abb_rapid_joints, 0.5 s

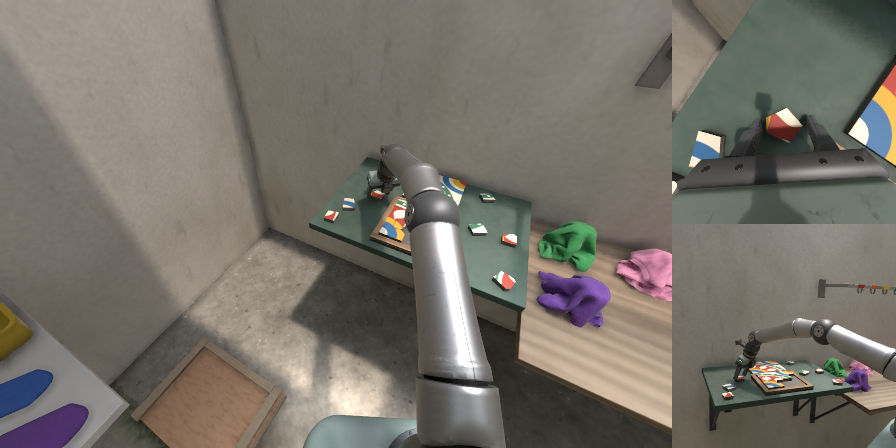R joints 2 68 11 41 -6 48 -11, 847 36 27, 39 10 -91, 23 -97 0, 64. Torso joints 470. Camera 14 154 665, 72 4 -70, 5 -100 0
MoveAbsJ [2.4,67.9,10.7,40.9,-5.6,48.1,-10.8], vmax, fine, tool0;
g_MoveTo 64.0;
Set_torso [469.7];

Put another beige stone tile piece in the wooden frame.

MoveAbsJ [2.2,67.7,10.3,40.8,-5.8,48.4,-10.6], vmax, fine, tool0;
g_MoveTo 46.2;
